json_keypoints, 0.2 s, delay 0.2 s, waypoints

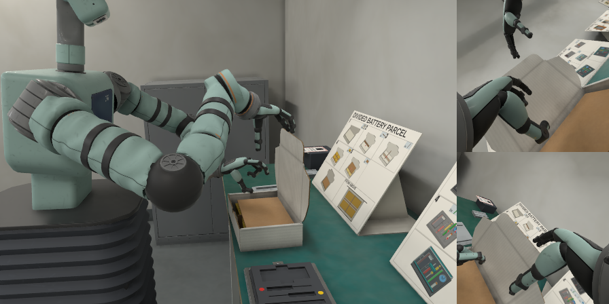R 531 -52 267, 27 25 -93, 85 39 35, 81, tips 13 -10 103, 18 89 104, 3 90 105. L 502 26 125, 71 -28 -64, -60 24 -77, 40, tips 13 -3 98, 13 -75 98, 5 -36 62. Base. Camera 373 -940 463, 5 97 -25, 100 -6 -4
{"right": {"points": [498.5, -82.6, 378.6, 487.6, -72.0, 249.3, 573.4, -33.0, 284.5], "thumb": [12.6, -10.3, 103.3], "index": [17.8, 89.0, 104.3], "middle": [3.4, 89.6, 105.3]}, "left": {"points": [416.8, 59.8, 202.1, 484.3, 33.5, 101.8, 520.4, 19.4, 148.0], "thumb": [12.7, -3.0, 97.8], "index": [13.0, -75.4, 98.2], "middle": [5.4, -36.4, 62.4]}, "base": [0.0, 0.0, 0.000]}

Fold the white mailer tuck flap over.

{"right": {"points": [508.0, -63.2, 381.4, 507.4, -58.8, 251.3, 586.7, -11.7, 291.5]}, "left": {"points": [417.0, 59.8, 202.2, 484.2, 33.6, 101.6, 520.6, 19.3, 148.0], "thumb": [13.0, -2.4, 98.0], "index": [13.1, -75.4, 98.2], "middle": [5.5, -36.2, 61.9]}, "base": [0.0, -0.4, 0.001]}
